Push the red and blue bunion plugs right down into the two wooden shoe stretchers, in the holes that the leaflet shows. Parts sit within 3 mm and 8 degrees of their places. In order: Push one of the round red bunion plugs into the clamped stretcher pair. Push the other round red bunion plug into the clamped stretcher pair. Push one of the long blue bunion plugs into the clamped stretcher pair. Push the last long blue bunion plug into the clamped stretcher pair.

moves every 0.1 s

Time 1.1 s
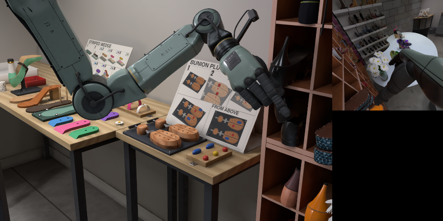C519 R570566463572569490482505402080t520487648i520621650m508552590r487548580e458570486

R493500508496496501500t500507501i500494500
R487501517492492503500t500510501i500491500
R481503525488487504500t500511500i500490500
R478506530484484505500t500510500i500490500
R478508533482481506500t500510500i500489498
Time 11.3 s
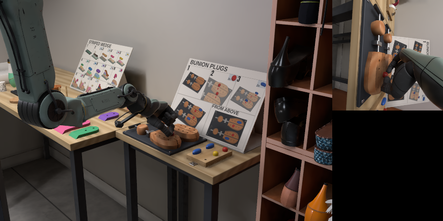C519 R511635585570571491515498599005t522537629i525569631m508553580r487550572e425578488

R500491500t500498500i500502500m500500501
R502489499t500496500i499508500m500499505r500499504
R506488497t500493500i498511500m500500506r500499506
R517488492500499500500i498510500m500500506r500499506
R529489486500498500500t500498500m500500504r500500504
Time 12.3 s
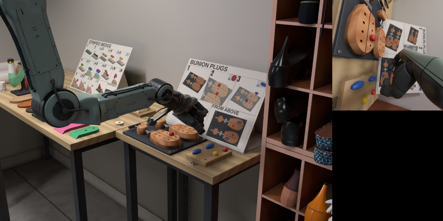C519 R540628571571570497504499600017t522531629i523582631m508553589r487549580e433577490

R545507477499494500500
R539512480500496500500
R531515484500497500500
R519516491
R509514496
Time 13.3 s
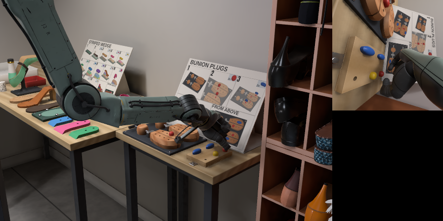C519 R558638563571571502498500600017t522531629i523582631m508553589r487549580e447573493

R500501500
hold
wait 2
R499504500t500503500i500496500
R499508500499500500500t500505500i501495500
R500509500i501495500
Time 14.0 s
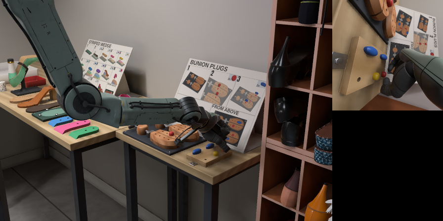C519 R557640563571571501498501600012t522534629i523578631m508553589r487549580e448573493

R500507500i501495500
Ri500495500
Rt500502500i500495500
Rt500502500i500495500
Rt500503500i501495500
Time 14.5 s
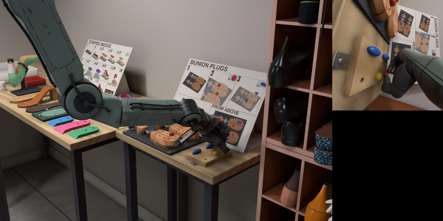C519 R557642563571570501498501600005t522537629i524571631m508552589r487549580e448573494

Rt500503500i501495500
Rt500503500i501495500
Rt500500499i500498499r500500499
Rt500502498i500498498m500500497r500500497
Rm500500496r500500496
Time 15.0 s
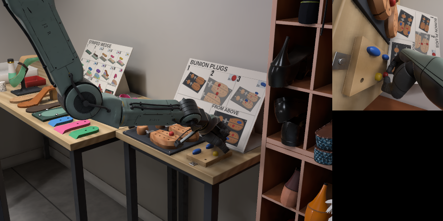C519 R557642563571571501498501600004t522537629i524568631m508553588r487549578e448573494

R500497500t501505498i501496498
R500494500m500500496r500500497
R500492500m500500496r500500497
R500492500m500500496r500500497
R499490501m500500497r500501497
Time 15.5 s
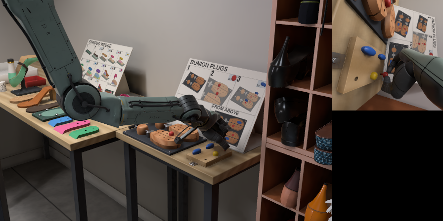C519 R557638563571571501498501600003t522538629i525568631m508553581r487549573e447573493

R497488502500499500500
R490484509500495500500
R481481517500491500500
R472482526500486500500
R465485532500481500500
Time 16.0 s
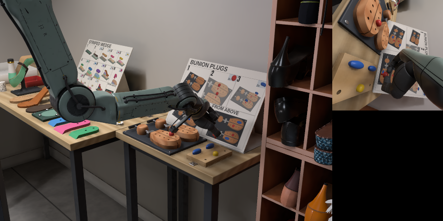C519 R547629572570570513481501598003t522538629i525568631m508553580r487550571e443575492

R463489534501478500500
R463492535501477501500
R463495535500477501500
R464497535500478500500
R465502533501481501500
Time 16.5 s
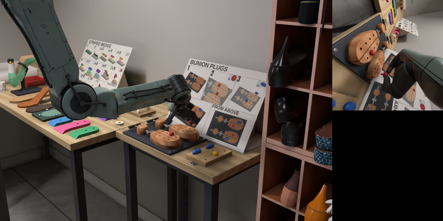C519 R526626592559570540443501582003t522538629i525568631m508553580r487550571e443574496

R469505530501485501500
R478508522500491501500
R486510514500496501500
R493509507
R498506502
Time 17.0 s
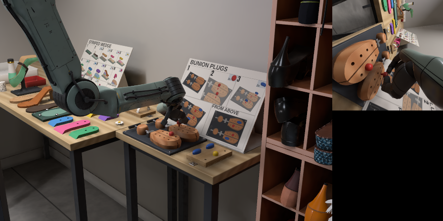C519 R517630601553571546434500575003t522538629i525568631m508553580r487550571e444573500

R500504500
R500503500
R500502500
hold
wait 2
R500501500500499499500
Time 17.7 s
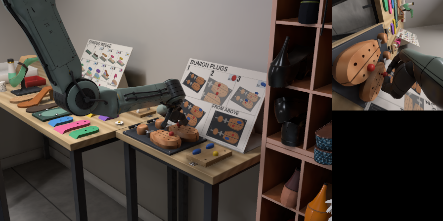C519 R517631601553571547434500575003t522538629i525568631m508553580r487550571e445573500

R499502500
R499503500500500499500
hold
R500502500
R500503500
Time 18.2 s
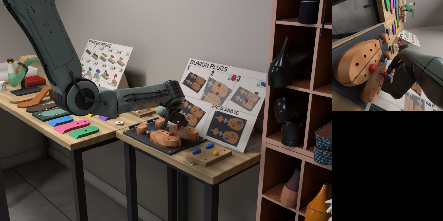C519 R517633601554570547434501575003t522538629i525568631m508553580r487550571e444573500

R500504500
R500505500
R500505500
R500505500
R500504500
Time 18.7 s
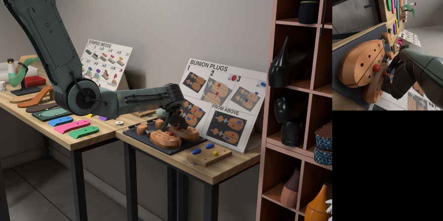C519 R517635601554570547434501575003t522538629i525568631m508553580r487550571e445573500

R500503500
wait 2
Rt500502499i500498499
R500500500t500501500i500499500
Rt500499500i500501500
R500498500
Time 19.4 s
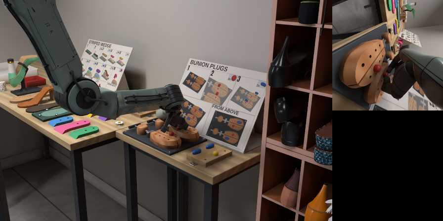C519 R517636601554570547434501575004t522537629i525569631m508553580r487550571e445573500

R500495500t500498500i500502500
R500492500t500498500i500503500m500500501r500500501
R501489499t500495500i499508500m500500505r500499504
R503488496t500493501i498510499m500500507r500499506
R513487487t500494500i498509500m500500506r500499506
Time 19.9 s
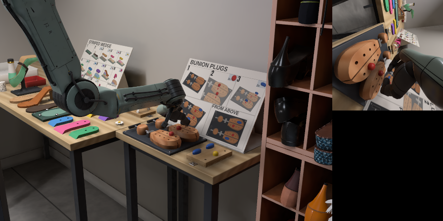C519 R518630600554570547434501575015t522531629i523578630m508552586r487549576e444573499

R524488475t500497500i499505500m500500504
R533492465499500501500t500501499r500500502
R539497459499500502500m500500502r500500501
R541503457499500502500
R538510459r500500501
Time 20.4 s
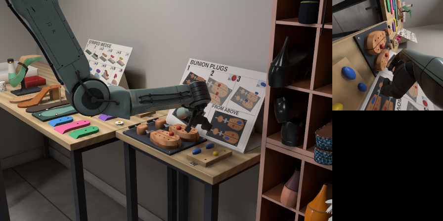C519 R537628579552571547433500575017t522531628i523582631m508552589r487548579e453571496

R529515470499500501500
R519518481
R509516490
R502512496499500500500
R500508499
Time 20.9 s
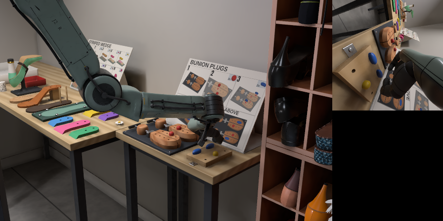C519 R544637572551572547433500574017t522531628i523582631m508552590r487548580e461568495

R500505500
hold
R500502500
R500502500
hold
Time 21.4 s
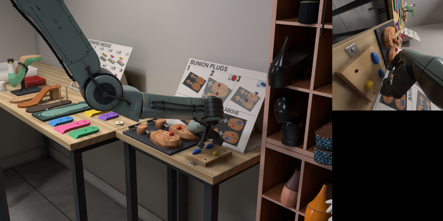C519 R544638572551572546433500574017t522531628i523582631m508552590r487548580e462568495

hold
R500505500t500501501i500498500
R499509500t500505501i500495500
R499509500t500505500
R500507500i501495500
Ri501495500
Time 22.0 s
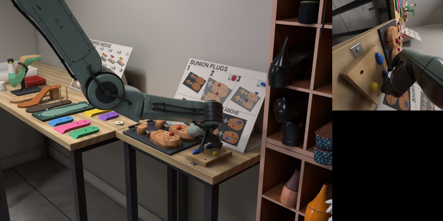C519 R544642572551572546433500574010t522536629i523577631m508552590r487548580e463567496

Rt500501500i501495500
Rt500502500i500495500
Rt500503500i500495500
Rt500503500i500495500
Rt500503500i501494500
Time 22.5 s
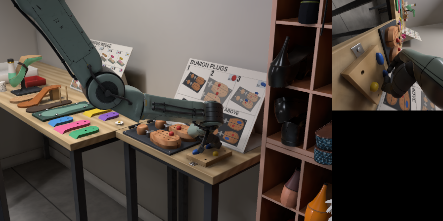C519 R544642572551572546433500574003t522538629i524569631m508552590r487548580e463567496

Rt500500499i500498499
Rt501502498i501497497m500500498r500500498
Rt501505497i501495496m500499496r500500496
R500498500500499500500
R500495500t501507497i501494497m500500496r500500496
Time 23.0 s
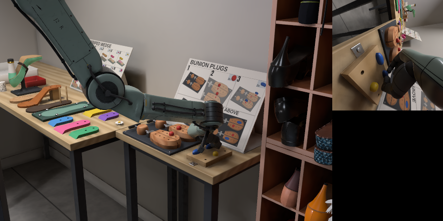C519 R544641572551572547433500574003t522538629i524569631m508552586r487548576e463567496

R501492500t501505498i501495498m500500496r500500497
R500492500t500504499i500497499m500500496r500500497
R499492500m500500496r500501497
R499492500
R497490501500503500500m500501499r500501499
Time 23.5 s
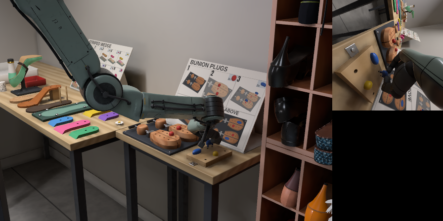C519 R544637572551572547432500574003t522538629i524569631m508552580r487549572e462568495

R494489502500506500500
R489488504500509500500
R484488506500513500500i501496498
R480490507500518500500
R478491508500520500500t501505498i501495498m500500499r500501499
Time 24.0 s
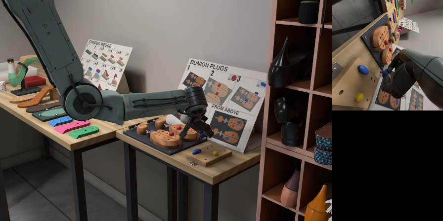C519 R538631574559573534450500587004t522538629i524569631m508553580r487550572e446574492

R479492508500520499500m500501498r500501498
R480494507500520499500m500501497r500501497
R482495506501519500500m500501497
R484496506501517500500t500504498i501496498m500500499
R486497506500516499500t500505498
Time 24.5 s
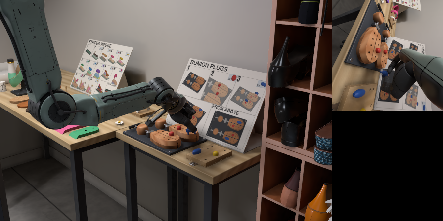C519 R528628576567573510484500599004t522538629i525569631m508554577r487551569e430577487

R486497506500515499500i501495497
R486498506500515500500t501506497m500500499
R487498505500515500500t501507497i501494497r499501499
R488498505500514500500
R488499506500515500500
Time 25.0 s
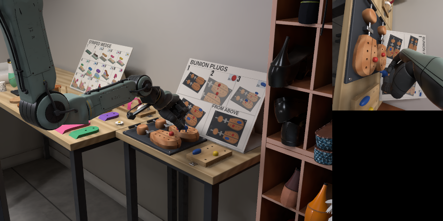C519 R520627578568573491513501599004t522538629i525569631m508554576r486552568e426578487

R487499506500516500500
R485499506500517500500
R483499507500520500500
R480499509500523500500
R477500510500524500500
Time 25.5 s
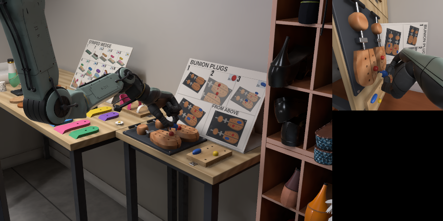C519 R511626581560573468547500588004t522538629i525569631m508554576r486552568e427577494

R475502510500524500500
R475504509500522500500
R478507507499516500500
R484509505499509501500
R492509502
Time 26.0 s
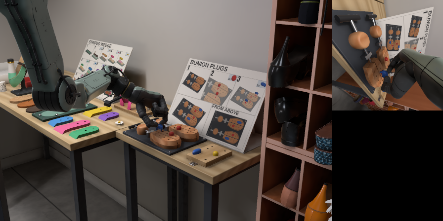C519 R498629585547573450573500568004t522538629i525569631m508554576r486552568e428574508

R498507501
R500506500t501506497
R500503500t500504498i500496498
R500502500i500497498m500500502r500499502
Rm500499503r501499503
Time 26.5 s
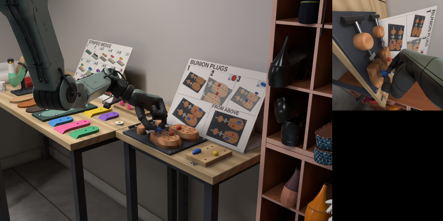C519 R498631585546573449574500568004t522538629i524569631m508554577r486552568e428573509

R500501499
Rm500500502r500499502
hold
hold
hold
R500501500500501501500
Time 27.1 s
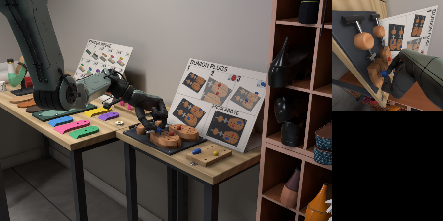C519 R498632585546573449574500568004t522538629i524569631m508553580r486550571e428573509

R500501499
R500501499500501501500
hold
R500502500
R500504500
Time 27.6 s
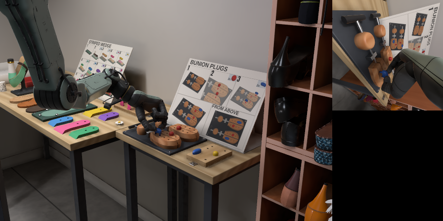C519 R498633584544574449575501567004t522538629i524569631m508553580r486550571e428573509

R500504500
R500504500
R500505500
R500505500
R500504500
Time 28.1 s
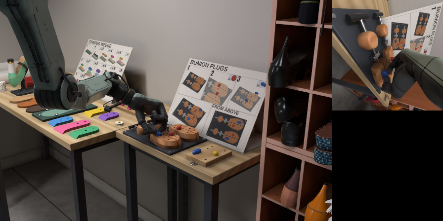C519 R498635584544574449575501567004t522538629i524569631m508553580r486550571e428573510

R500503500
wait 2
R500500500t500502499
Rt500501500i500499500
R500498500t500499500i500501500
R500497500
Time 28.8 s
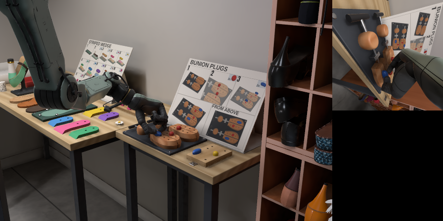C519 R498635584544574449575501567004t522538629i524569631m508553580r486550571e428573510

R500495500t500498500i500502500
R500492500t500497500i499506500m500499503r500499503
R501490499t500494500i499509499m500499506r500499505
R502490498t501492501i499510499m500500507r500499506
R506491495500496500500t500495500m500500506r500499505
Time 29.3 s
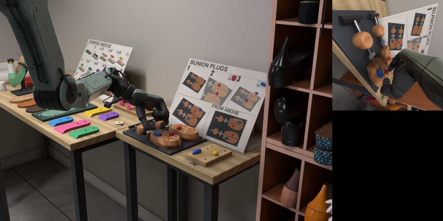C519 R498631584545574449574501567017t522530629i523580630m508553586r486549577e428573509

R510491491500490500500t500498500
R515493487500483500500t500501499r500500502
R518494484501477500500m500500501
R517496483501475499500t500501500
R516497485501476499500
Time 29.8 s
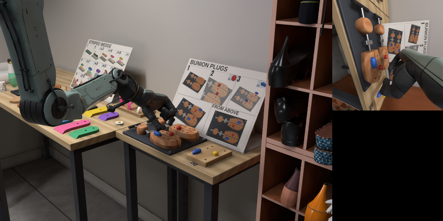C519 R507628577560574470544501590017t522531629i523582630m508552589r486548579e425577491

R514498487500478499500
R512499489500481499500
R510500490501483499500
R510500491501484499500
R510500491500485500500
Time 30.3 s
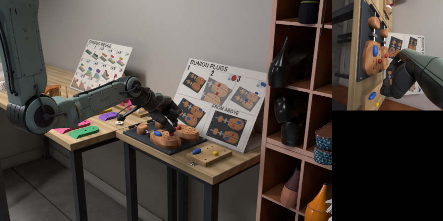C519 R514627573568573493511500599017t522531629i523582630m508552589r486548579e421578481

R509501491500486500500
R509501492500486499500
R509501493500486499500
R510501492500486500500
R510501491500485500500
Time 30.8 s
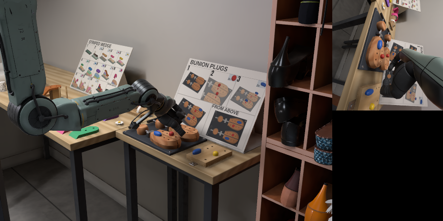C519 R519627569568573511484500599017t522531629i523582630m508552589r486548579e421578480

R511502491500483500500
R513503490500482500500
R515504489500480500500
R518506487500478500500
R520509486500477500500
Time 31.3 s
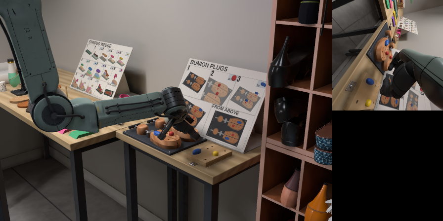C519 R527630564559572536448500586017t522531629i523582630m508552589r486548579e431578484

R518511488500480500500
R513512491499485500500
R507512494499492500500
R503512497
R501510499
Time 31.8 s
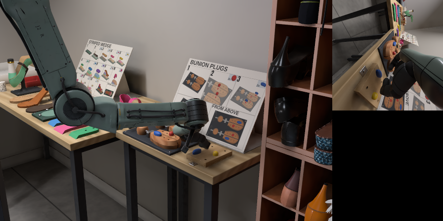C519 R531636560552572547433500574017t522531629i523582630m508552589r486548579e445575487

R501506500
R500504500
R500502500
R500501500
R500501500
hold
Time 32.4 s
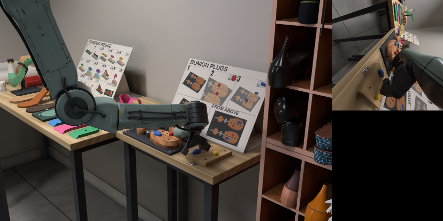C519 R532638560552572547433500574017t522531629i523582630m508552589r486548579e446575487

hold
R500501500
R499505499t500504500i500496500
R499509499500499500500t500505500i500495500
R499509500
R500506500i501495500
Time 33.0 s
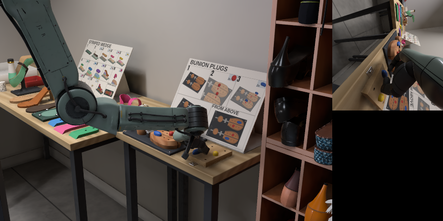C519 R531641560551572547433500574010t522535629i523577630m508552589r486548579e447574487

R500504500t500501500i501495500
R500501500t500501500i501495500
Rt500503500i500495500
Rt500504500i500495500
Ri500495500
